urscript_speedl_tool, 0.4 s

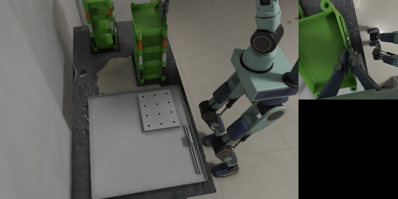R 59 773 1100, 1 100 0, 99 -1 16, 2. Base. Camera 1128, -1 80 60, 100 1 0

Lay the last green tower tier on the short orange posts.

speedl(in_tool([0.004, 0.004, 0.011, 0.00, 0.00, 0.00]), a=5)
rq_move(255)
set_base([0.000, 0.000, 0.000])
